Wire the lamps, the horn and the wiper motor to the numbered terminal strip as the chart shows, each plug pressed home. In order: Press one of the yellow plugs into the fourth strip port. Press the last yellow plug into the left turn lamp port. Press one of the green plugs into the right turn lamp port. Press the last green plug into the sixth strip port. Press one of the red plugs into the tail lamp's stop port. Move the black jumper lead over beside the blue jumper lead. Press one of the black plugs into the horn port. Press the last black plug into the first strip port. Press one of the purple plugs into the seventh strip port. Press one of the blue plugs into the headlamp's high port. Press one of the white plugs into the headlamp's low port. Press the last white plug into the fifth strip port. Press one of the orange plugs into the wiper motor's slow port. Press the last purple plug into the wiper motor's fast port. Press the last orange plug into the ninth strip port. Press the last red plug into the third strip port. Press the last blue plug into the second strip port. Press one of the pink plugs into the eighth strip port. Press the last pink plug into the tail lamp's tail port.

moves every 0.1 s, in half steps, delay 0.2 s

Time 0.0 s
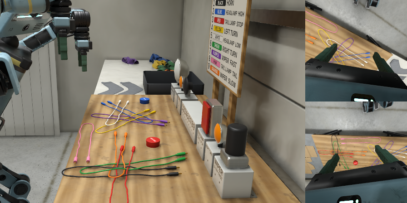C517 R425548522499600500466500594110e373513469 L421575609500600500465500594110e380533674

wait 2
R498500502502502502500
R497502507506504501500
R498504513513506502500
R497506517517508503500e497506492
R496506521519512507500e493506493
R492504526524516508500e494510489
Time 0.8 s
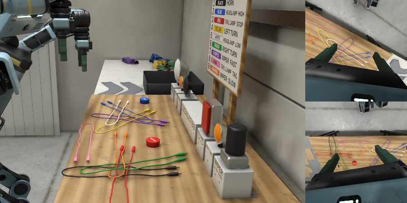C517 R424548524498600507469493595110e373514468 L421575609500600500465500594110e380533674

R493500532528518509500e495514485
R494498536532520511500e495516483
R493494540537524514500e493518481
R493488542542528519500e492520479
R496482545545530523500e494524477
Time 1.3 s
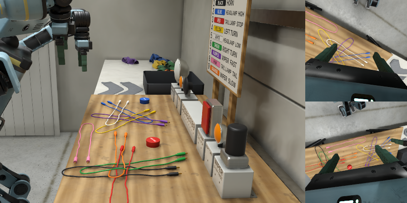C517 R423549532493594532486467593110e372516465 L421575609500600500465500594110e380534674

R498472545547534526500e496526476
R500464545550536532500e494530475
R505454542553536537500e496530476
R512446536557538545500e498534476
R521438529558540551500e497536474
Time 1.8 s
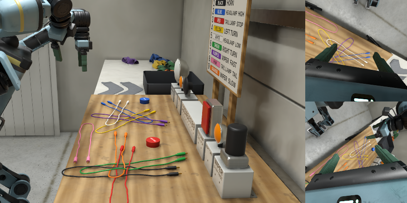C517 R422542545489569572526432569110e370523459 L421575609500600500465500594110e380533674

R530432519559540559500e499540474
R538430510560538565500e500540476
R550432497561538572500e502542477
R562438483560534579500e504542477
R572448471562530585500e506544479
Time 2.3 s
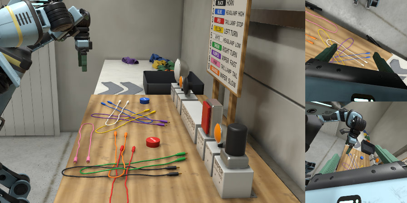C517 R430524550499516599580440511110e369532453 L421575609500600500465500594110e380534674

R583464461563528591500
R587482454562524597500
R593504451562520601500
R595530453563516605500
R592556457559512607500
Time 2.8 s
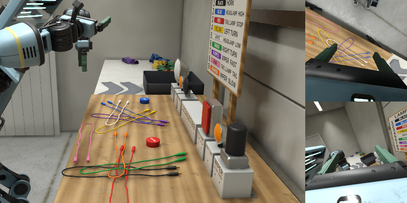C517 R451514541533473590593528474110e371543447 L421575609500600500465500594110e380533674

R583570461554512602500e517544491
R569582468548514599500e517550491
R555596478543512596500e517544493
R539608489541510596500e518538497
R519614503535506597500e520536499
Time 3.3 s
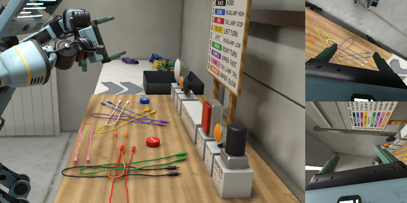C517 R473532531569483570523597501110e375555445 L421575609500600500465500594110e380534674

R503600506527506587500e520534500
R494574499519510572500e516526501
R489560496513512565500e516522501
R483554495510512559500e516522501
R477550496508514556500e517516503
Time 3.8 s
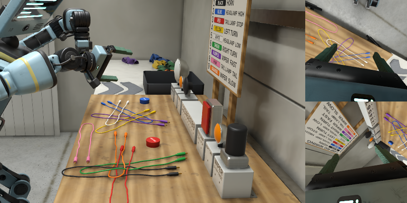C517 R475558531573523564449581528110e380564444 L421575609500600500465500594110e380534674

R471546497505514554500e519514505
R467542498503512552500e523512506
R461538497499512551500e523512506
R459534495496512547500e523506506
R456532493495512543500e521504506
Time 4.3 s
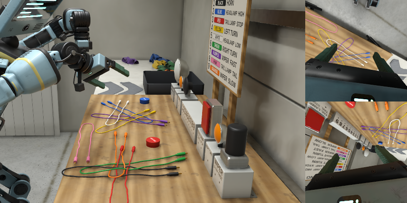C517 R468570530561555557421545541110e385568445 L421575609500600500465500594110e380534674

R457526489493512540500e517502507
R455522488490512538500e519500507
R457518487490512534500e520498509
R459514485487512531500
R461512485486512527500
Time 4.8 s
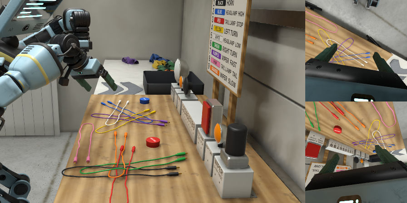C517 R456577527541578547414516549110e389569447 L421575609500600500465500594110e380533674

R462508482488512524500
R466504482488510522500
R471502483487508519500
R473502484487508517500
R475500484488508514500e509494505
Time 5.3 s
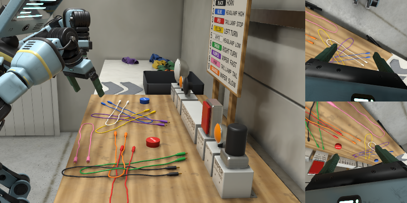C517 R446579522526591533418503557110e393569449 L421575609500600500465500594110e380533674

R479498485490506510500e507494503
R483500487492506510500e502492502 Le498498500
R488500490493504507500
R491498494495504505500
R493500495
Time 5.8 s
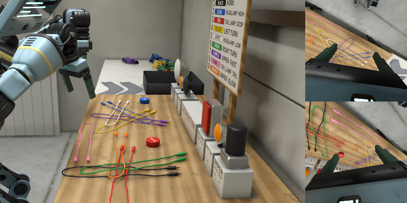C517 R440579518518596522422500563110e395568450 L421575609500600500465500594110e380533674

hold
hold
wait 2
L500500498498498500500
L499502492494496501500
L498502486492494501500
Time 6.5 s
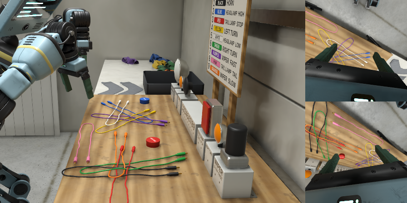C517 R439579517517596520423500564110e396567450 L421575609500600500465500594110e380533674

L497502482488492502500e498498502
L496502474484488503500
L495500470480484503500
L494498465477482506500e499506508
L493496461475478506500e497504509
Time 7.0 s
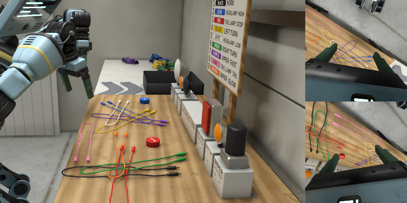C517 R439579517517596520423500564110e396567450 L420575605499600491458508591110e380533675

L492492457471476509500e498506511
L494488452468472512500e498508513
L493484450466470516500e496506513
L493478446463466519500e496506513
L495472446459462523500e497508515
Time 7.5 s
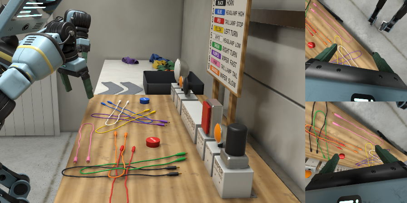C517 R439579517517596520423500564110e396567450 L419574594496594466439525575110e380535677

L497464446458460528500e497510517
L501456449457460532500e497512517
L506448452454458537500e497516519
L511444457452456541500e495514519
L516436463451454547500e494514521
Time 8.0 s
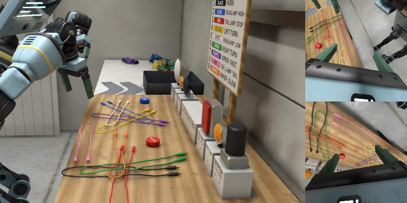C517 R439579517517596520423500564110e396567450 L417565579495573432412528538110e379537681

L521432472450454551500e495514519
L529428481449454556500e493512519
L539428493446454560500e492514522
L547430504444454565500e493514519
L556434517443456567500
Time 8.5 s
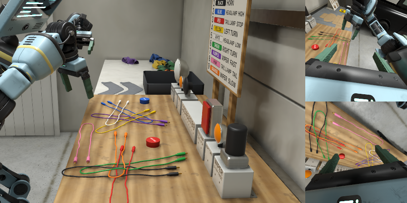C517 R439579517517596520423500564110e396567450 L423547570506535407401490490110e377540686

L562438530441456569500
L569448545439458570500
L573458556437458572500
L575474568435460572500
L575488578433460571500e493522519
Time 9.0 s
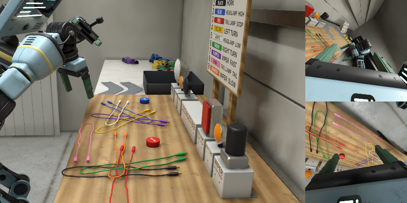C517 R439579517517596520423500564110e396567450 L438530576537496407438425479110e375544691

L572504587433460569500e491516518
L570516595433458569500e489512518
L560532599432458565500e491512516
L553546604434456562500e491514516
L545560608435454560500e492514514
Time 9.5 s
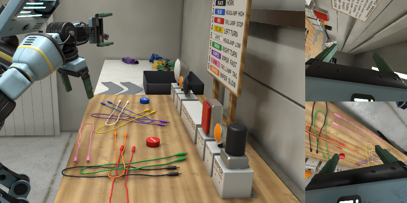C517 R439579517517596520423500564110e396567450 L458528598576484437500403525110e373548696

L536570612435452558500e489512516
L523578610434448554500e490510514
L511586610438446551500e490506512
L499588608440444549500e492506510
L488590606444440548500e493504507
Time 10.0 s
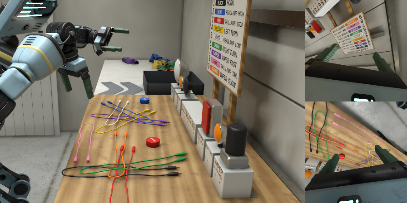C517 R439579517517596520423500564110e396567450 L469545628598507480520446582110e370552701

L477590601445438548500e496500503
L468586593449436543500e495500505
L459578580456438540500e496498503
L453568567462442539500e498496500
L451556557465444534500e498496500
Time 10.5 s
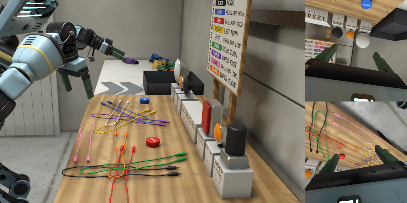C517 R439579517517596520423500564110e396567450 L464569656585549519479498598110e368553704

L449546547471448531500e500492498
L450536539475454529500e500492498
L453528531478458526500e500494498
L455524522482462523500e502498498
L460518517486466523500e502498498
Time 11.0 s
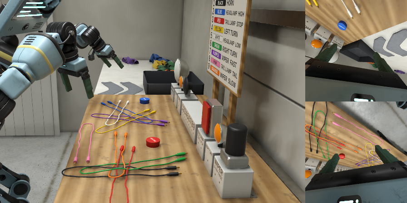C517 R439579517517596520423500564110e396567450 L451584671550579534433511573110e367552704

L464512514487470520500e500494498
L467510510489474516500
L473506507492478514500
L479504506494484511500
L482502503495488509500
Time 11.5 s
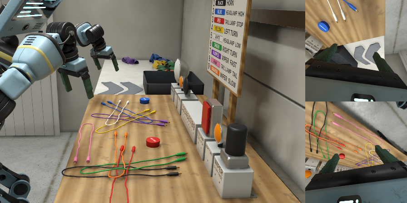C517 R439579517517596520423500564110e396567450 L440589675523591533412505548110e367551704

L488502502497492507500
L494502501
L498500500498498500500
hold
L500500500500500500500
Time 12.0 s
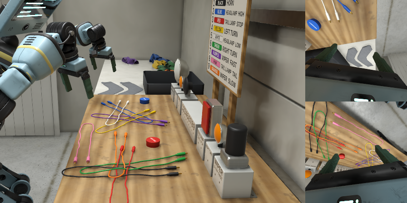C517 R439579517517596520423500564110e396567450 L436589676513594532408500538110e367552704

hold
B501499499
B506495494
B516489485
B527481475
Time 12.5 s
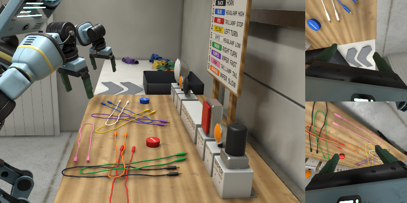C517 R439579517517596520423500564110e396567450 L436589676513594532407500538110e367552704

B536474467
B542469461
B545466458
B546466456
B543468459
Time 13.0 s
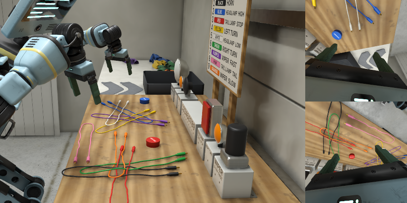C517 R450579500519596519430500571110e401567438 L463590659516594530412500547110e397552693

B538471463
B532476470
B523484478
B512492488
hold
